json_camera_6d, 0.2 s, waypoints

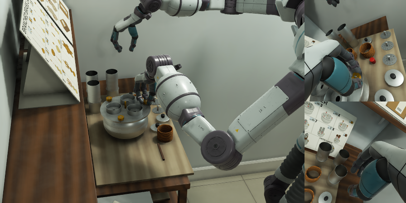R -125 -251 2142, 0 85 52, -100 -3 5, 32, tips 21 31 153, 34 84 155, 9 84 154. L -27 -5 1982, 0 86 52, 61 41 -68, 11, tips 26 -43 152, 35 -76 155, 8 -72 153. Base. Camera 1174, 1 -85 -52
{"right": {"position": [-0.125, -0.251, 2.142], "rotation": [-0.060, 0.519, -0.852, -0.998, -0.028, 0.053], "gripper": 0.032, "thumb": [0.021, 0.031, 0.153], "index": [0.034, 0.084, 0.155], "middle": [0.009, 0.084, 0.154]}, "left": {"position": [-0.027, -0.005, 1.982], "rotation": [0.793, -0.313, 0.523, 0.609, 0.413, -0.677], "gripper": 0.011, "thumb": [0.026, -0.043, 0.152], "index": [0.035, -0.076, 0.155], "middle": [0.008, -0.072, 0.153]}, "base": [0.000, 0.000, 0.000]}

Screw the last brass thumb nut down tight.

{"right": {"position": [-0.125, -0.251, 2.142], "rotation": [-0.060, 0.519, -0.852, -0.998, -0.027, 0.053], "gripper": 0.032, "thumb": [0.021, 0.031, 0.153], "index": [0.034, 0.084, 0.155], "middle": [0.009, 0.084, 0.154]}, "left": {"position": [-0.028, -0.006, 1.981], "rotation": [0.874, -0.249, 0.417, 0.486, 0.454, -0.747], "gripper": 0.000, "thumb": [0.019, -0.072, 0.139], "index": [0.030, -0.057, 0.147], "middle": [0.008, -0.061, 0.148]}, "base": [0.000, 0.000, 0.000]}
